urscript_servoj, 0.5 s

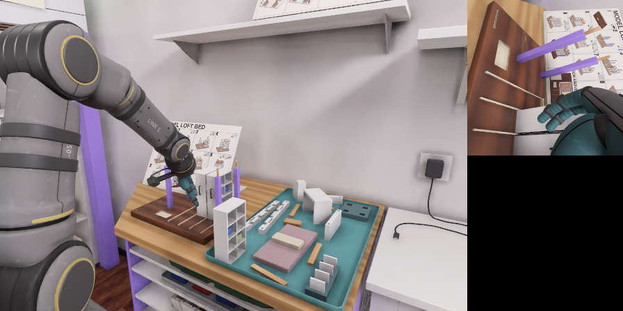R joints -26 11 -9 116 29 12 -63, 505 153 123, 27 -22 -94, 66 75 1, 51, tips 13 7 105, 20 71 105, 5 71 105. Torso joints 490. Base. Camera -45 -349 438, 80 54 -26, 55 -83 -2
servoj([-0.4563, 0.1882, -0.1578, 2.0331, 0.5001, 0.2117, -1.1031])
rq_move(94)
set_thumb([0.013, 0.007, 0.105])
set_index([0.020, 0.071, 0.105])
set_middle([0.005, 0.071, 0.105])
set_torso([0.490])
set_base([0.000, 0.000, 0.0000])

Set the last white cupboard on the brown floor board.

servoj([-1.2450, 0.1222, -0.8996, 2.1034, -0.3950, 0.3027, 0.2066])
set_thumb([0.013, 0.008, 0.105])
